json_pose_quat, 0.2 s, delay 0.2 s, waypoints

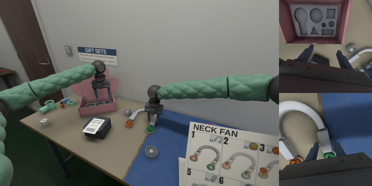R 741 191 33, 0 -1 -100, 3 -100 1, 46. L 719 558 147, 0 0 -100, 45 -89 0, 76. Base. Camera 148 42 552, 82 34 -46, 38 -92 0
{"right": {"position": [0.741, 0.191, 0.033], "rotation": [0.003, 1.000, 0.016, -0.001], "gripper": 0.046}, "left": {"position": [0.719, 0.558, 0.147], "rotation": [0.001, -0.972, -0.233, 0.001], "gripper": 0.076}, "base": [0.000, 0.000, 0.000]}

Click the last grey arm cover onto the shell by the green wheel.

{"right": {"position": [0.742, 0.190, 0.028], "rotation": [0.003, 1.000, 0.015, -0.001]}}
